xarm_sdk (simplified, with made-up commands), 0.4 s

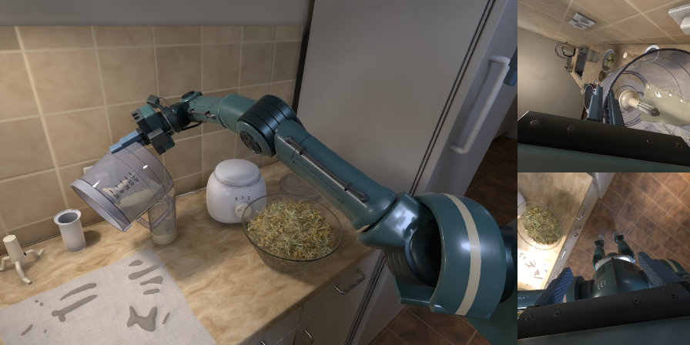R 288 14 1493, 0 0 -100, 0 -100 0, 110. L 314 827 1231, -51 74 -43, 35 -27 -89, 6. Camera -306 465 1596, 86 4 -52, 10 -99 9
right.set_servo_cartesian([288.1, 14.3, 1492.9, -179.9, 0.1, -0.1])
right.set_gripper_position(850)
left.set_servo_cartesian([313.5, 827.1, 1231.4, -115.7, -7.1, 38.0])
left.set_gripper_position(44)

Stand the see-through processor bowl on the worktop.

right.set_servo_cartesian([287.7, 13.7, 1493.1, -179.9, 0.0, -0.1])
left.set_servo_cartesian([286.5, 842.6, 1226.0, -129.1, -12.0, 40.5])
left.set_gripper_position(1)
